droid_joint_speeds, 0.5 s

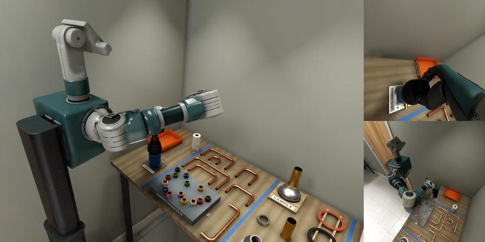R joints 102 32 -124 119 -133 40 -112, 463 25 1028, -2 -1 -100, 73 68 -2, 38, tips 16 22 124, 24 74 125, 6 75 125, -10 43 56, -22 42 51. Torso joints 830. Base. Camera -329 -690 1711, 73 50 -47, 59 -81 5

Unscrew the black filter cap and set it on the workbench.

[0.08, -0.18, 0.17, 0.10, 0.12, 0.25, 0.21, 0.76, 0.001, 0.012, -0.007, -0.001, -0.005, -0.001, 0.000, -0.006, -0.003, 0.000, 0.000, 0.000, 0.000, 0.000, 0.000, 0.000, 0.000, 0.000, 0.000]
